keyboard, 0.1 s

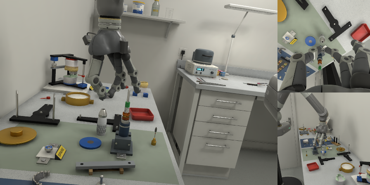R -67 181 634, 6 100 6, 64 -8 76, 8, tips 0 -19 175, 30 94 176, 0 13 177, -30 98 175. Camera 1181, 4 26 96, 99 -13 0

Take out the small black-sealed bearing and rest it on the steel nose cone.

> a1 f5 w1 x8
